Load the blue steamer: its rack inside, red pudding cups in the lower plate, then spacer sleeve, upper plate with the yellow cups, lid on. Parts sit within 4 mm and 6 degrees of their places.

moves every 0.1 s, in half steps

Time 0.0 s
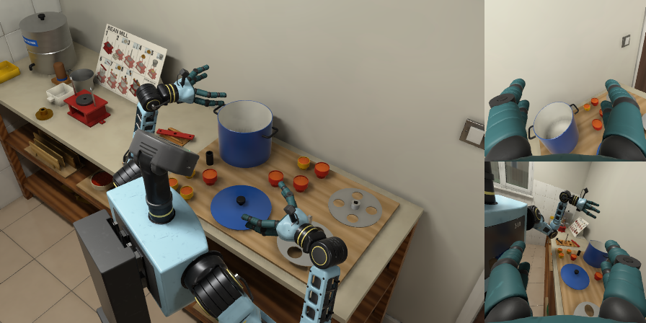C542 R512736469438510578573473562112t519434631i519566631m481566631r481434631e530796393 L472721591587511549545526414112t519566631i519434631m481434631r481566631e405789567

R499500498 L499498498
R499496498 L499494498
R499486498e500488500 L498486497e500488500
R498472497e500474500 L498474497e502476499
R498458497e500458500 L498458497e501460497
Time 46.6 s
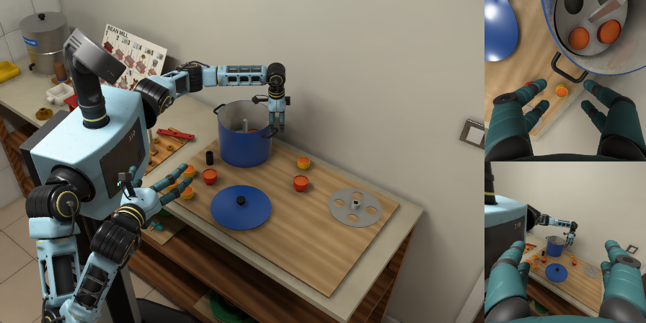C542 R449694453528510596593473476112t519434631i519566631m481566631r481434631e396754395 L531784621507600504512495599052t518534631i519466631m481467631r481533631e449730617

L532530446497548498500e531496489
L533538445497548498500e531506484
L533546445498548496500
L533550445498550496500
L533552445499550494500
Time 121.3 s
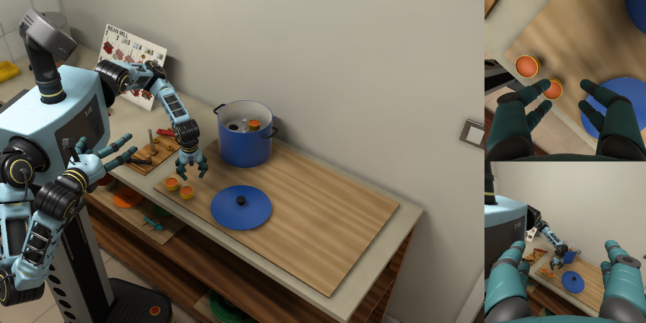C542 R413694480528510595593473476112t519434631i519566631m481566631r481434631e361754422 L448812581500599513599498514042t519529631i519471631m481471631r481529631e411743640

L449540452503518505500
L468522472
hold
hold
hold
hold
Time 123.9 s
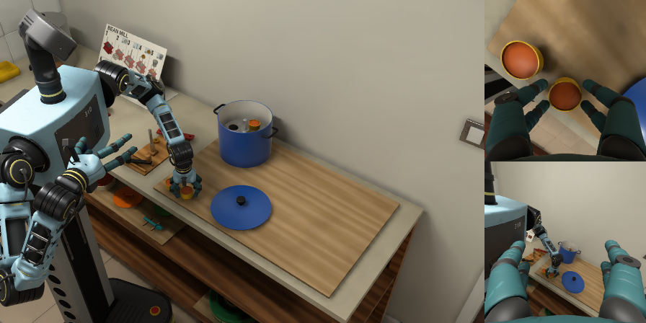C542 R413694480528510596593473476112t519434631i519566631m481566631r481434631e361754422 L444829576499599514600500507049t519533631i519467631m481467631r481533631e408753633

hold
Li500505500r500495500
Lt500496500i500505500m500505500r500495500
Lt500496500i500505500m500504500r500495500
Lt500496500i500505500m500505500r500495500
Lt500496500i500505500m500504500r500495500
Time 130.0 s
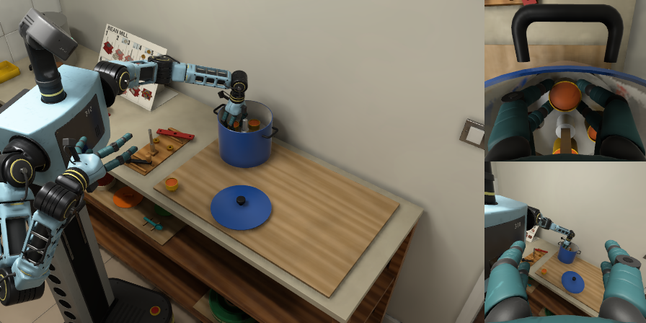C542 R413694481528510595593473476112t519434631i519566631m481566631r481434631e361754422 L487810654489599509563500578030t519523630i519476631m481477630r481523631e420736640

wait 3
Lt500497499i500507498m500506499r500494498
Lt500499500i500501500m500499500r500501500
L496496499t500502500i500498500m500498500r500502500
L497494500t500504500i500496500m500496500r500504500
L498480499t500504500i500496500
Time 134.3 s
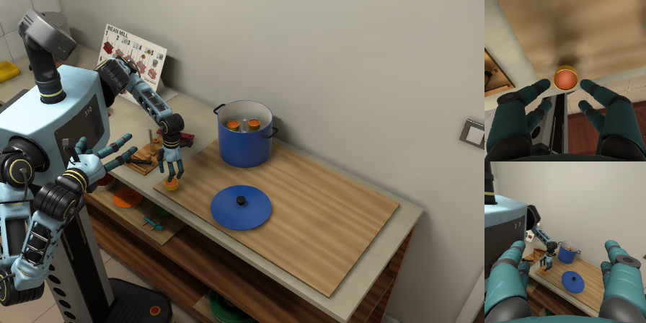C542 R413694480528510596593473476112t519434631i519566631m481566631r481434631e361754422 L428817588489599493557500418042t519529630i519471631m481471631r481529631e383740644

hold
hold
hold
L502500501
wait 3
L497514500t500504500i500496500m500496500r500504500
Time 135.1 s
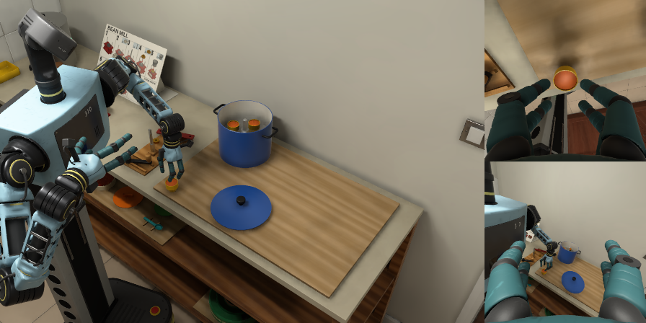C542 R413694480528510596593473476112t519434631i519566631m481566631r481434631e361754422 L428817588489599493557500418042t519529630i519471631m481471631r481529631e383740644

L497528500
L497544500
L497550500
L497550500
L497544500
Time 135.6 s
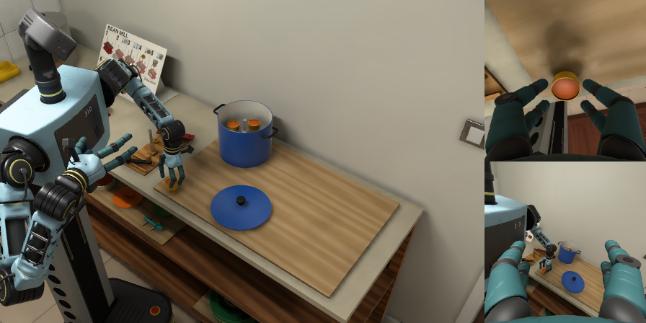C542 R413694480528510595593473476112t519434631i519566631m481566631r481434631e361754422 L428825588488599493557501418049t519533630i519467631m481467631r481533631e384743643

L497528500
L497514500
hold
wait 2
Lt500496500i500505500m500505500r500495500
hold
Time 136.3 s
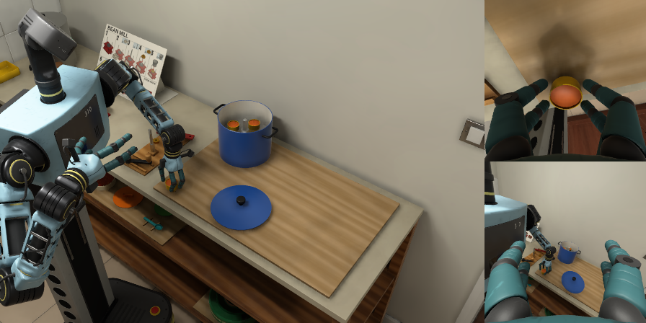C542 R413694480528510596593473476112t519434631i519566631m481566631r481434631e361754422 L428829588489599493557500418048t519532630i519468631m481468631r481532631e385744642

Lt500496500i500505500
Lt500496500i500505500m500504500r500495500
Lt500496500i500505500m500504500r500495500
Lt500496500i500505500m500504500r500495500
Lt500496500i500505500m500504500r500495500
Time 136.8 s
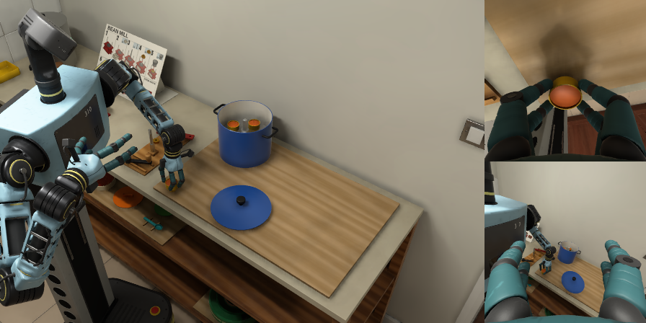C542 R413694480528510596593473476112t519434631i519566631m481566631r481434631e361754422 L428829588489599493557500418036t519526631i519474631m481474631r481526631e385744642

Lt500501500i500500499m500504500r500501500
Lt499500500i500503499m500501500r500498499
Lt500496499i500508498m500506499r500493498
Lt500492498i500512497m500510497r500487496
Lt500494499i500509498m500508498r500490498
L498488499i500509498
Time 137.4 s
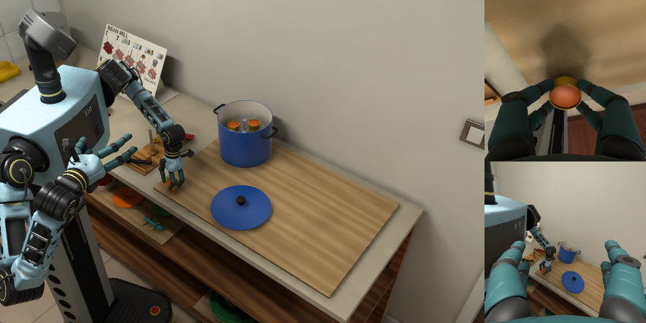C542 R413694480528510596593473476112t519434631i519566631m481566631r481434631e361754422 L428829588489599493557500418032t519524630i519476631m481477631r481524630e385744642

L500470500
L513446503
L532428508500498500500
L561418513500494500500
L588418518500492500500t500494498i500511497m500509497r500489497
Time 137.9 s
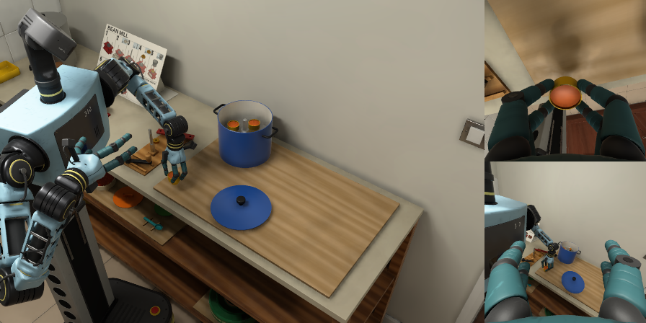C542 R413694480528510596593473476112t519434631i519566631m481566631r481434631e361754422 L433818589489599492558500419031t519524631i519477631m481477631r481524631e387741644

L605420522500490500500t500493498i500512497m500511497r500488497
L611422526500488500500i500513496
L611422534500488500500r500488496
L605422542500488500500m500511497
L600420551498488499500
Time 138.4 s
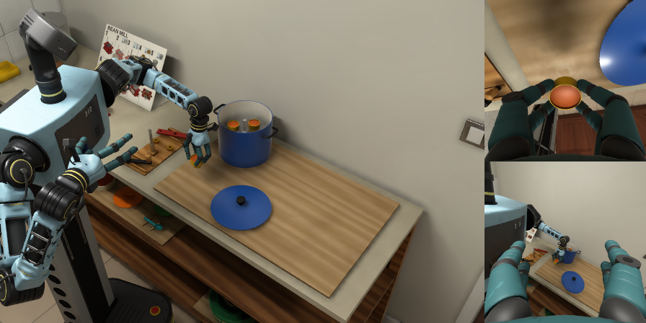C542 R413694480528510595593473476112t519434631i519566631m481566631r481434631e361754422 L456802595489599491564500423031t519524630i519477631m481477630r481523631e400739645

L595418557498488499500
L592418564500488500500
L587418571501488498500
L581424581501486498500
L572434592501486498500
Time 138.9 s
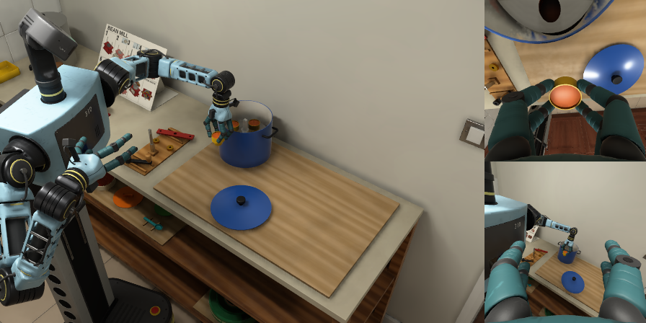C542 R413694481528510595593473476112t519434631i519566631m481566631r481434631e360754422 L476785609490599490571500430031t519524630i519477631m481477630r481523630e411732645

L565448605501486498500
L560468611501488498500
L553482605501490498500
L542494586503492500500e530462498
L528498558503494500500
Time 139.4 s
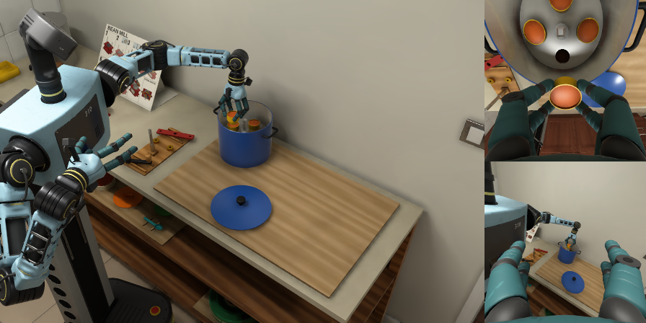C542 R413694481528510595593473476112t519434631i519566631m481566631r481434631e360754422 L489778630491599488577499436031t519524630i519477631m481477630r481523630e417724645

L512500530
hold
Lt500494499i500510498m500509498r500490498
Lt500496499i500508498m500507498r500492498
hold
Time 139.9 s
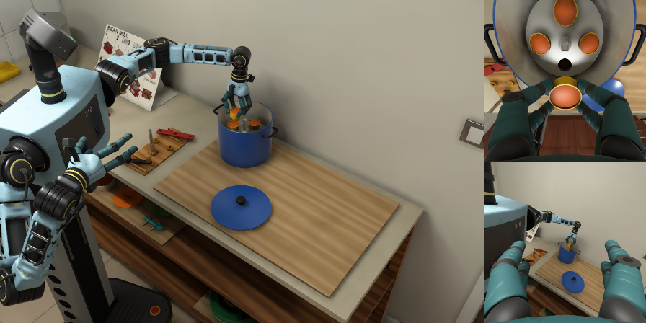C542 R413694481528510595593473476112t519434631i519566631m481566631r481434631e361754422 L490778634491599489578500437031t519524630i519477631m481477631r481523631e419722645

hold
hold
hold
L494496498
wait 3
L497516498
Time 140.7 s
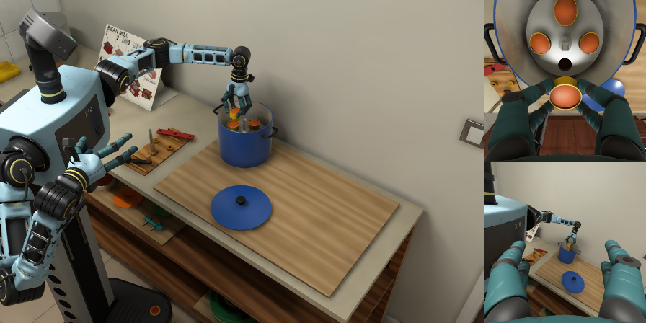C542 R413694481528510595593473476112t519434631i519566631m481566631r481434631e361754422 L490778634491599489578500437031t519524630i519477631m481477631r481523631e418722645

L497534498
L494562498
L494580498
L494594498t500494498i500511497m500510497r500490497
L497596498501498498500i500512497m500511497r500489497
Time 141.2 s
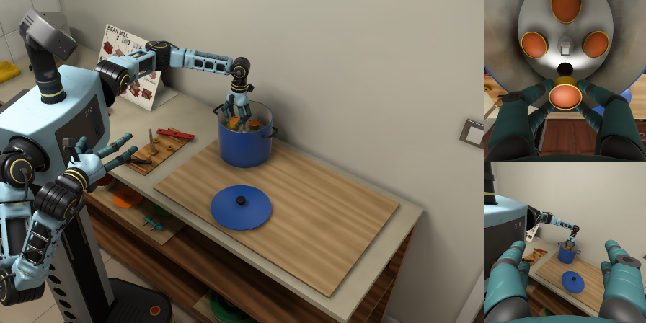C542 R413694481528510595593473476112t519434631i519566631m481566631r481434631e361754422 L490789634491599489578500437031t519524630i519477631m481477631r481523631e419725644

L495586496t500493499m500512497r500488497
L495570493t500493499
L495552496
L497538498
L497530498
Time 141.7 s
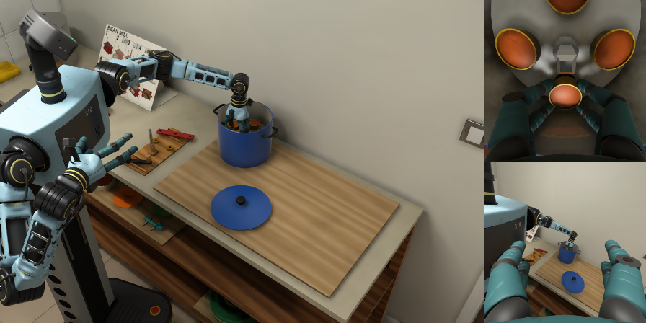C542 R413694481528510595593473476112t519434631i519566631m481566631r481434631e361754422 L490806633491599489578500438030t519524631i519477631m481477631r481523631e420732641

L498526499t500496499i500508498m500507498r500492498
hold
L497508500
hold
hold
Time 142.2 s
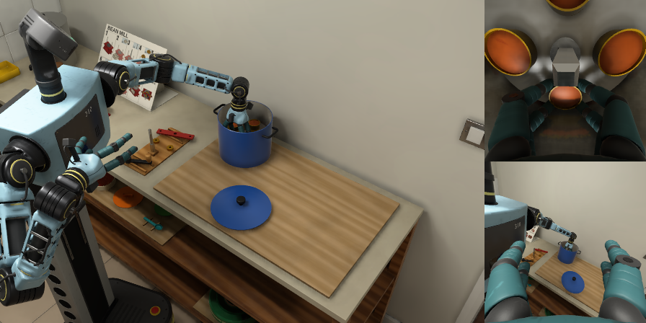C542 R413694481528510595593473476112t519434631i519566631m481566631r481434631e361754422 L490810633491599489578500438031t519524631i519477631m481477631r481523631e420735640

hold
Lt500497499i500506498m500505498r500494498
L498498499t500499500i500502500m500502500r500498500
Lt500501500i500499500m500499500r500501500
L497494500t500503500i500497500m500497500r500503500
L497482500t500504500i500496500m500496500r500504500e499498502
L499462502
L500432503
L500404503498500499500i500498500m500498500r500502500
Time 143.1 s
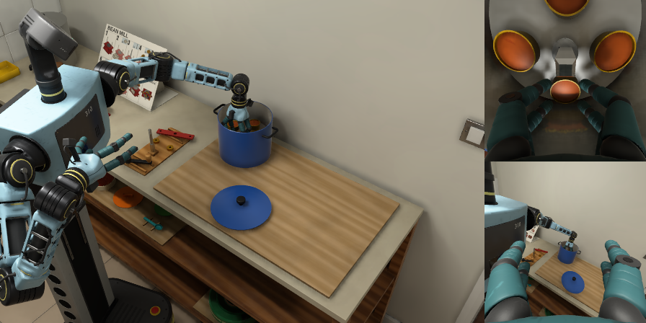C542 R413694481528510596593473476112t519434631i519566631m481566631r481434631e360754422 L490805634492599490578500438040t519528631i519472631m481473631r481528631e420732641

L499384494497506498500t500501500e491438524
L499382482494514495500e490448520
L500408464491524488500i500499500e486482512
L501440450490532484500
L500470442488536480500m500499500
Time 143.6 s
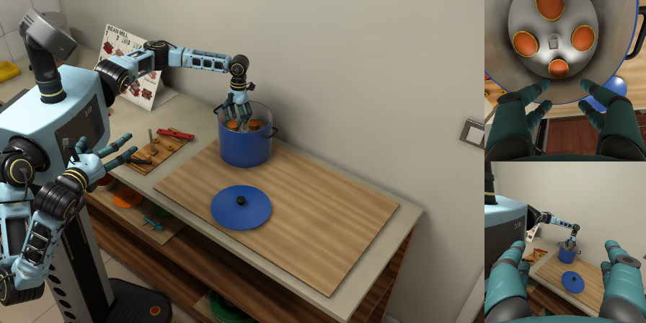C542 R413694481528510596593473476112t519434631i519566631m481566631r481434631e360754422 L491785630495599487573494431042t519529631i519471631m481471631r481529631e417724645

L500484439489538479500
L500492439487540477500
L500494439490540477500
L501496437491540475500
L501500437491540475500
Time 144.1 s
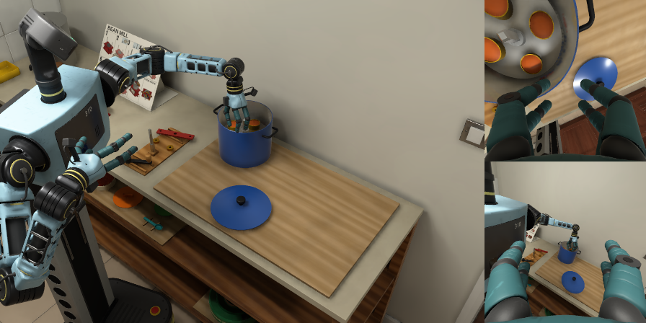C542 R413694481528510596593473476112t519434631i519566631m481566631r481434631e360754422 L492782616507597479546478414042t519529631i519471631m481471631r481529631e413730645

L501506437493538474500
L501512437493538474500
L501520437494538472500
L501526437494538472500
L500532439495538471500
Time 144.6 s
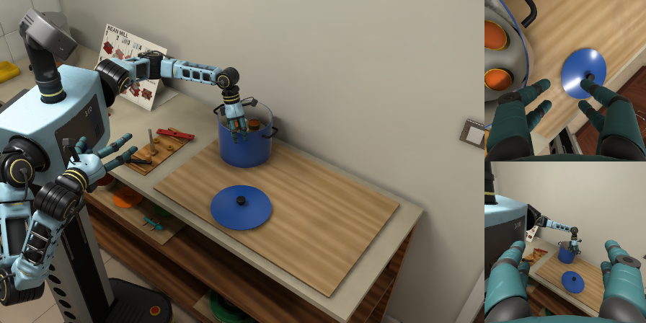C542 R413694481528510596593473476112t519434631i519566631m481566631r481434631e360754422 L493785603518594471514468406042t519529631i519471631m481471631r481529631e411735644

L501534437495538471500
L501536437498536470500
L501536437498536470500
L503538438499536469500
L501538437500536467500
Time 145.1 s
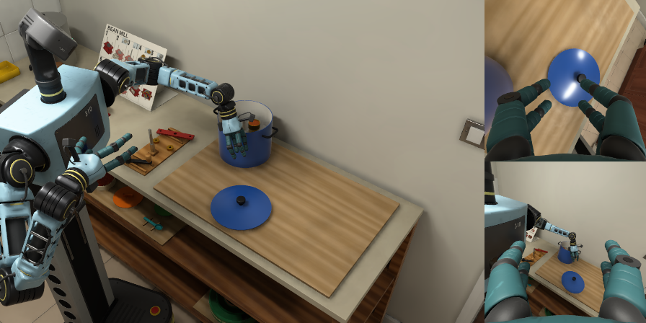C542 R413694481528510595593473476112t519434631i519566631m481566631r481434631e360754422 L494792591528589464485467407042t519529631i519471631m481471631r481529631e409739642

L501538437502534468500
L501538437503534467500
L503538438503532467500
L501538440504532465500
L501538440504532465500
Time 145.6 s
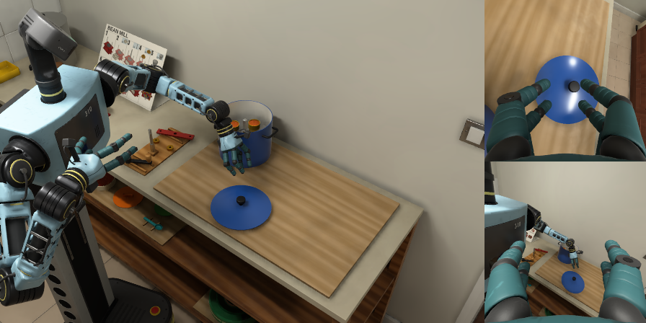C542 R413694481528510595593473476112t519434631i519566631m481566631r481434631e360754422 L495801576539581457453477415042t519529631i519471631m481471631r481529631e409745639

L503536438504532465500
L501538437504530465500
L501536440506528467500
L500530452505524471500
L500522464504518478500
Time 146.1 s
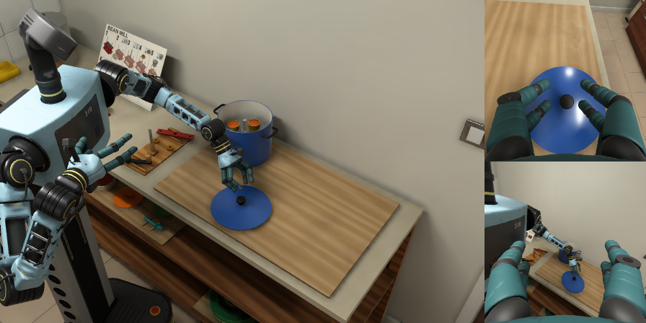C542 R413694480528510595593473476112t519434631i519566631m481566631r481434631e360754422 L496808564547573451433493426042t519529631i519471631m481471631r481529631e409752634

L499512482503510487500
hold
L497500498
hold
hold
hold
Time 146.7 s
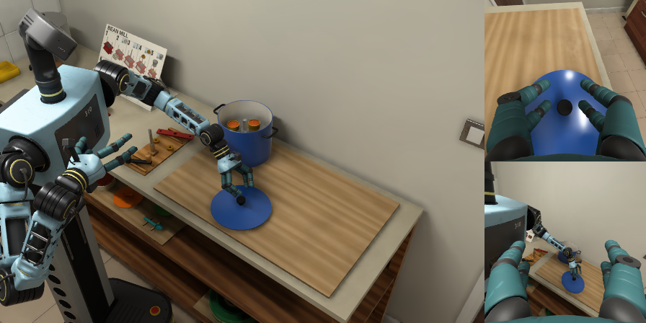C542 R413694480528510596593473476112t519434631i519566631m481566631r481434631e360754422 L497810561549571449429499430042t519529631i519471631m481471631r481529631e409754632

hold
hold
L499498502
hold
hold
L499500502
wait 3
L497512500t500504500i500496500m500496500r500504500
L497528500501500498500
L497546500
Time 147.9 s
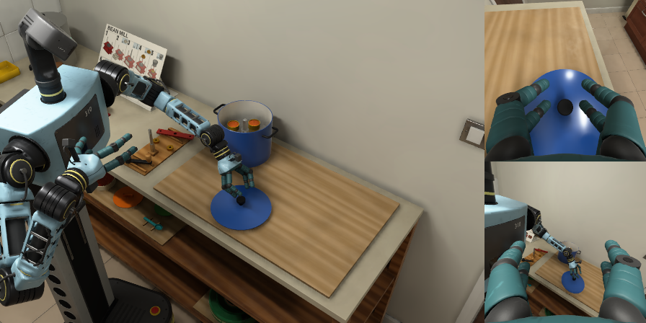C542 R413694480528510596593473476112t519434631i519566631m481566631r481434631e360754422 L497812561549571449429499430047t519532631i519469631m481468631r481531631e409754632

L497554500
L497552500
L497546500
L497530500
hold
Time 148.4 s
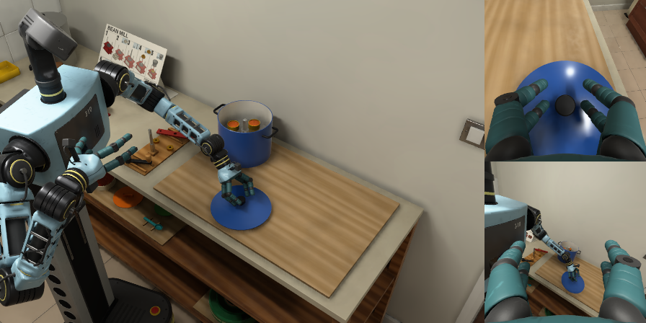C542 R413694480528510595593473476112t519434631i519566631m481566631r481434631e360754422 L497823561550571450429500430050t519533631i519467631m481467631r481533631e409757629

hold
hold
hold
Lm500511501r500489501
Lm500515498r500483497
Lm500518496r500482496
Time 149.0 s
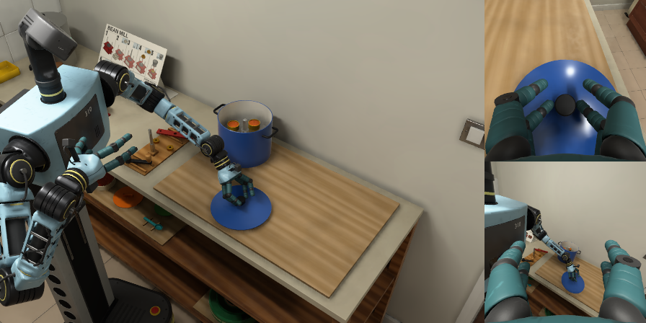C542 R413694480528510596593473476112t519434631i519566631m481566631r481434631e360754422 L497823561550571450429500430050t519533631i519467631m481474631r481525631e409758628

Lm500518495r500482495
Lm500517494r500483494
Lm500517494r500483494
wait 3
L499480502e494500501
L498460503500498500500e493494509
L499430512502496501500e493482522
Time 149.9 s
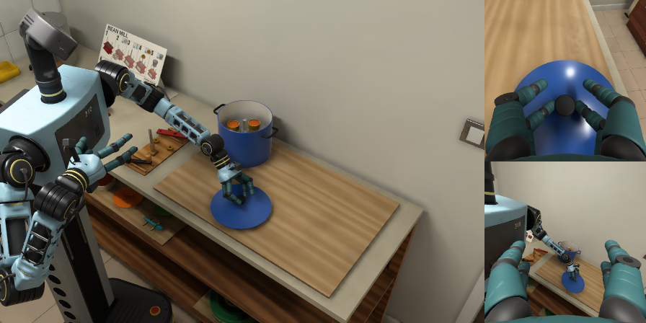C542 R413694480528510596593473476112t519434631i519566631m481566631r481434631e360754422 L497821561550571450429500430050t519533631i519467631m481478630r481522630e408757629

L497408523503492502500
L499392540502486504500
L499384553503482505500
L501382564503478505500
L501382567503476505500e489446540
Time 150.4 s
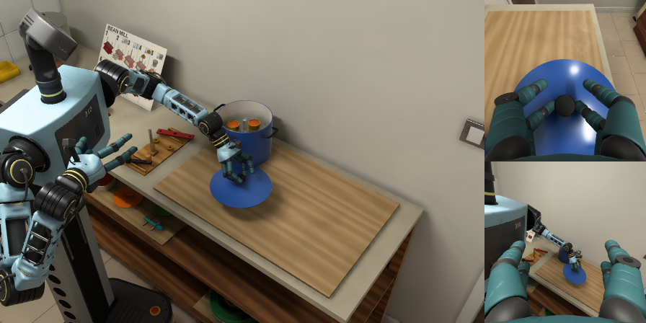C542 R413694481528510596593473476112t519434631i519566631m481566631r481434631e361754422 L497800570552573456436499423050t519533631i519467631m481478630r481522630e406748638

L501382567503476505500e485454532
L501384570503474505500
L501390577503472505500
L502400588503468505500
L502422601503462505500
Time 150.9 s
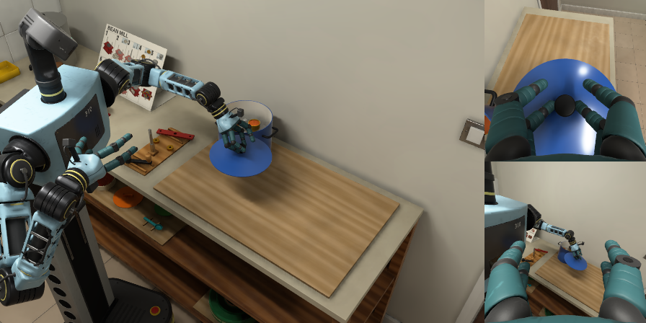C542 R413694481528510596593473476112t519434631i519566631m481566631r481434631e360754422 L498777585557576468452499412050t519533631i519467631m481478630r481522630e402741643

L504442612505458504500
L503468619504454501500
L505482623504454501500
L504494625504452498500
L504498625502452497500
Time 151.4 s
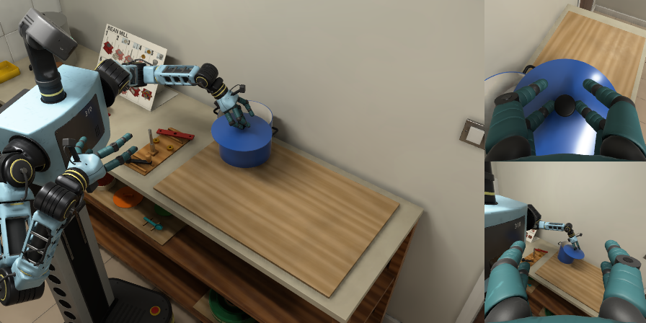C542 R413694481528510596593473476112t519434631i519566631m481566631r481434631e360754422 L499770608562577486478500402050t519533631i519467631m481478630r481522630e395743643

L502502624502454494500
L502502624502454491500
L502506621501454488500
L500508617501456488500
L500510597501464488500
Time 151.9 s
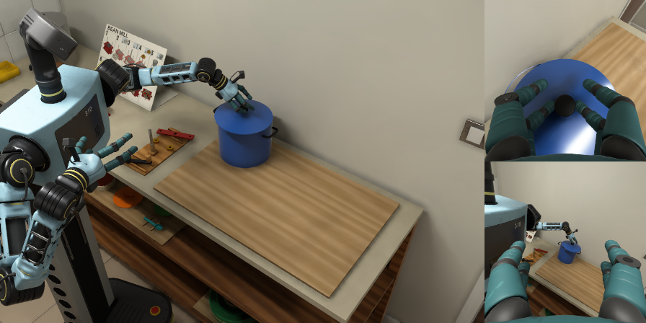C542 R413694481528510596593473476112t519434631i519566631m481566631r481434631e360754422 L501771636567574510514501401050t519533631i519467631m481478630r481522630e389747641

L499506573502474491500
L498504542
hold
L496498505501496498500
L497496500
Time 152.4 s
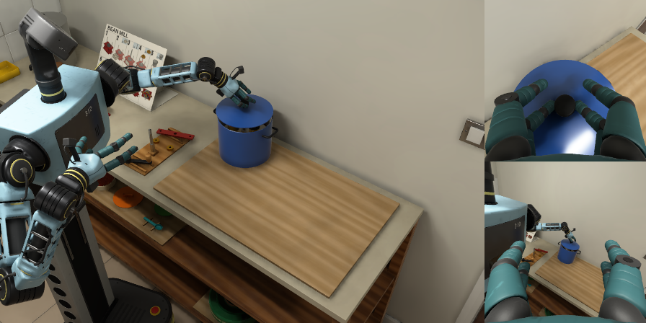C542 R413694481528510595593473476112t519434631i519566631m481566631r481434631e360754422 L501772646568571518525500403050t519533631i519467631m481478630r481522630e388748640

hold
hold
L497508498499500502500
L498518496499500504500
L501524496
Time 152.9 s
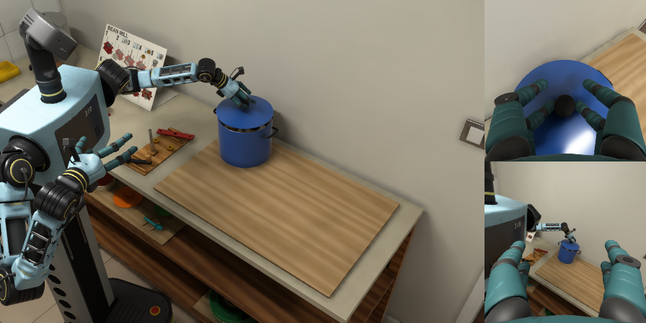C542 R413694481528510595593473476112t519434631i519566631m481566631r481434631e360754422 L501774646568571518526500403050t519533631i519467631m481478630r481522630e389748639

L501518496
L500516497
L496512499500500497500
L493512499501500496500
L491508498499500494500
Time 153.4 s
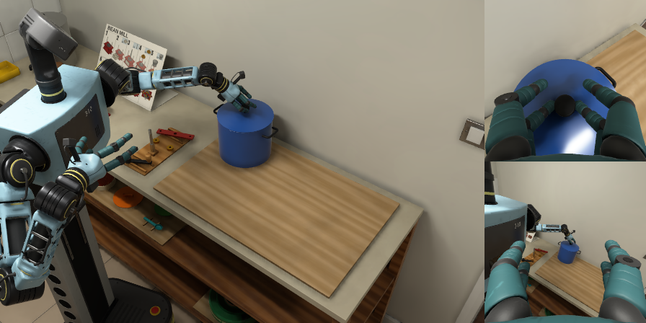C542 R413694481528510595593473476112t519434631i519566631m481566631r481434631e360754422 L502778646568571518526500403050t519533631i519467631m481478630r481521630e388749639

L492504497501500496500
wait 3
L497500498m500513496r500487496
L497498498m500504499r500496499
Lt500501500i500499500m500499500r500501500
L498494499t500504500i500496500m500497500r500503500
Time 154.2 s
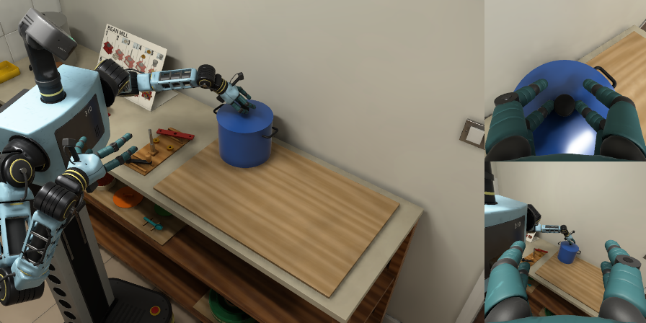C542 R413694481528510596593473476112t519434631i519566631m481566631r481434631e360754422 L501779646569570518526500403050t519533631i519467631m481476630r481522630e387750638

L497480500t500506500i500494500m500496500r500505500
L495460496t500516500i500484500m500476500r500525500
L487432490t500526501i500474500m500465501r500535501
L480410480i500473500m500464500r500537500
L469396465t499516499
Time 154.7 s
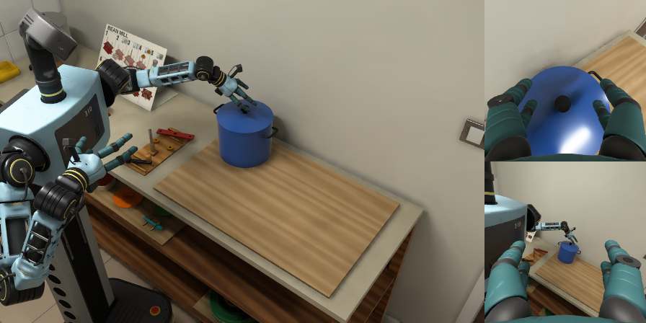C542 R413694481528510596593473476112t519434631i519566631m481566631r481434631e360754422 L500767644569570518526500403105t519561632i519440632m481442632r481558632e388748639

L460392454t499508499m500488499r500513499
L460408454
L468430463
L480460477
L490480490
